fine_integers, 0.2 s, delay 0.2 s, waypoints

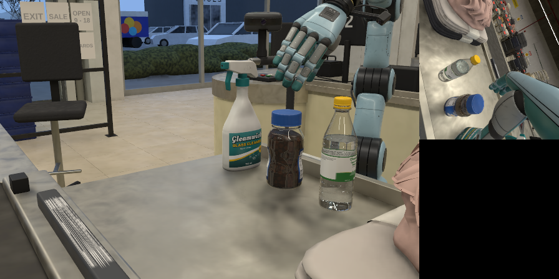R 376 -410 235, -36 -21 -91, 50 -87 0, 114, tips 18 -13 147, 25 124 148, 5 125 149, -15 125 144, -34 123 123. Camera 1009 -1073 340, -81 53 -26, 55 83 -1
37594,-41015,23462,28580,7641,-6325,11420,1775,-1250,14693,2514,12408,14843,488,12482,14885,-1517,12518,14429,-3365,12266,12258

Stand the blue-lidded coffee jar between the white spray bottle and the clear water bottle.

37584,-38723,24260,28580,7637,-6404,11420,1787,-1223,14734,2509,12426,14841,495,12483,14865,-1510,12449,14422,-3350,12203,12290
